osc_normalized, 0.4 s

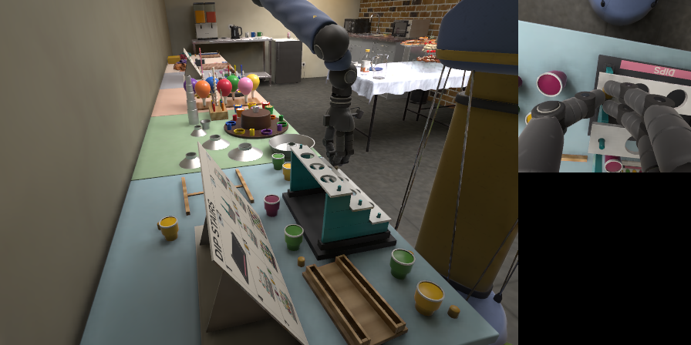R 444 -303 125, 0 2 -100, 38 92 1, 0, tips 0 -11 176, 15 8 178, -15 8 178. Base. Camera 1178 184 543, -57 -67 -47, -75 66 -3

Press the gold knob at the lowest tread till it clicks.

[0.000, 0.000, -0.098, 0.000, 0.000, 0.000, 1.00, 0.000, 0.033, -0.016, 0.000, -0.035, -0.016, 0.000, -0.030, -0.016, 0.000, 0.000, 0.000]
